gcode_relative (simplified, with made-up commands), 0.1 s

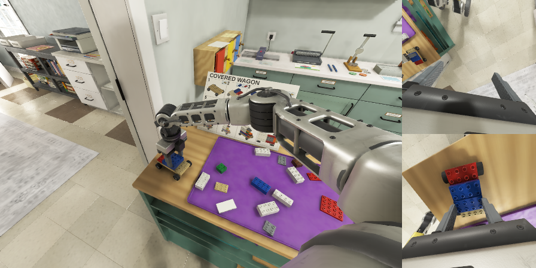R 524 -102 67, 1 0 -100, 54 -84 0, 56. L 359 291 422, 0 0 -100, 0 100 0, 110. Base. Head -24 42. Camera 116 -34 560, 68 -30 -67, -41 -91 0

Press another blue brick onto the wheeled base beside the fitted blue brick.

T1 G91 G1 X-1.6 Y-0.3 Z-4.8 A-0.1 B0.3 C0.0 S46.3
